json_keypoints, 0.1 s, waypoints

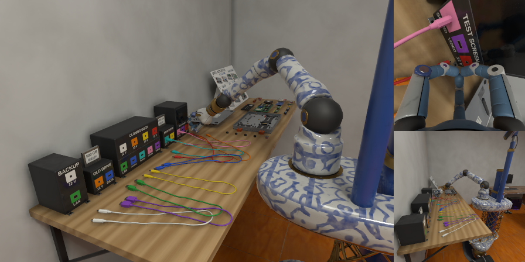R 673 -314 42, 76 -4 -65, 37 -79 49, 4, tips 0 -10 132, 9 5 132, -9 5 133. Base. Camera 42 841 494, 43 -83 -34, -89 -45 -4
{"arm": {"points": [582.5, -308.6, 120.5, 668.8, -304.3, 36.4, 677.8, -323.2, 48.2], "thumb": [0.0, -9.7, 132.4], "index": [8.5, 5.2, 132.0], "middle": [-9.0, 5.1, 132.9]}, "base": [0.0, 0.0, 0.000]}

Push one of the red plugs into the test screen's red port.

{"arm": {"points": [579.0, -299.7, 134.0, 659.6, -293.2, 43.5, 672.3, -323.3, 59.9], "thumb": [0.0, -16.7, 132.4], "index": [14.5, 8.2, 133.0], "middle": [-15.0, 8.1, 132.9]}, "base": [0.5, -0.2, 0.000]}
